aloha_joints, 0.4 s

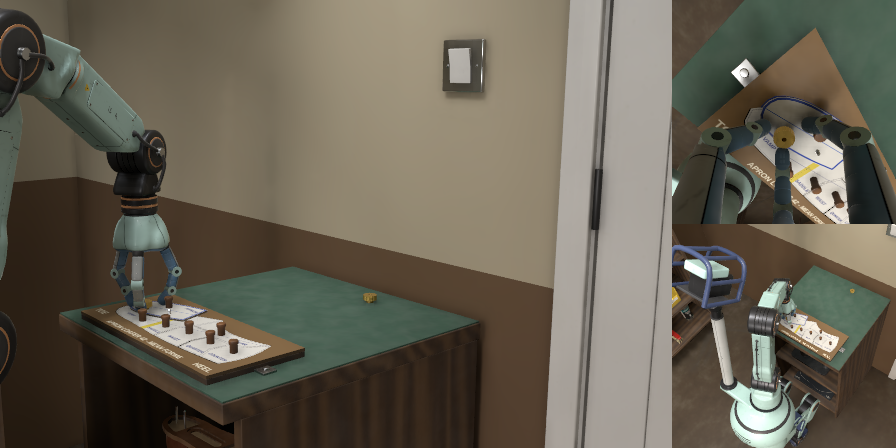R joints -25 -9 119 -8 57 97, 331 135 32, 1 -1 -100, 37 -93 1, 38, tips 0 -25 147, 27 16 146, -22 11 146. Torso joints 50. Base. Camera -320 -1043 414, 67 72 -19, 73 -68 0
[-0.443, -0.150, 2.077, -0.132, 0.996, 1.699, 0.27, 0.000, -0.025, 0.147, 0.027, 0.016, 0.146, -0.022, 0.011, 0.146, 0.050, 0.000, 0.000, 0.000]

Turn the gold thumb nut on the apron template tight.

[-0.447, -0.172, 2.046, -0.126, 1.051, 1.692, 0.25, 0.000, -0.026, 0.147, 0.023, 0.013, 0.147, -0.023, 0.012, 0.147, 0.051, 0.000, 0.000, 0.000]
